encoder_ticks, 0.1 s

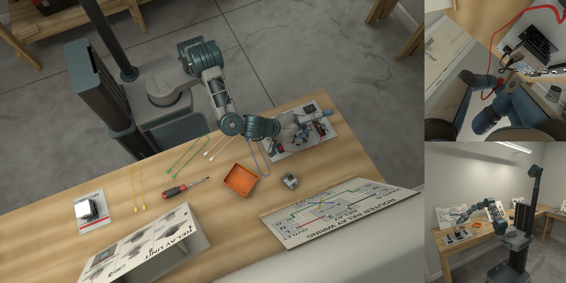R joints -3 95 38 86 -63 26 -126, 491 -431 1010, 80 -11 -59, 15 99 2, 0, tips 0 -8 156, -24 0 99, 0 12 155, -126 0 136. Torso joints 575. Base. Camera 77 -739 1996, 8 38 -92, 93 -37 -7
2009,3125,2477,3028,1329,2348,610,0,0,-8,156,-24,0,99,0,12,155,-126,0,136,575,0,0,2048

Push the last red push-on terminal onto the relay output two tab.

2068,3092,2555,3002,1232,2340,541,0,0,6,148,-24,0,99,0,-1,149,-126,0,136,574,0,0,2048
